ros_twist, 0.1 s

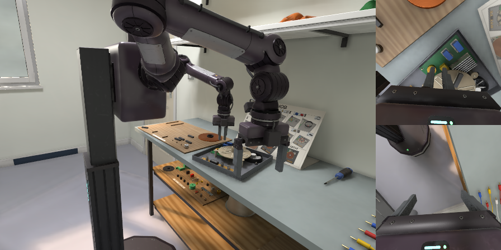R 201 -520 213, 0 0 -100, 97 -25 0, 110. L 506 3 87, 0 0 -100, 84 -54 0, 17. Base. Camera -210 -864 466, 48 83 -27, 87 -49 2

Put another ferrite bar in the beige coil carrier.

right_twist: {linear: {x: 0.000, y: 0.000, z: 0.000}, angular: {x: 0.00, y: 0.00, z: 0.00}}
right_gripper: {position: 0.110}
left_twist: {linear: {x: -0.129, y: 0.262, z: -0.014}, angular: {x: -0.04, y: 0.07, z: 0.77}}
left_gripper: {position: 0.017}
cmd_vel: {linear: {x: 0.000, y: 0.000}, angular: {z: 0.00}}
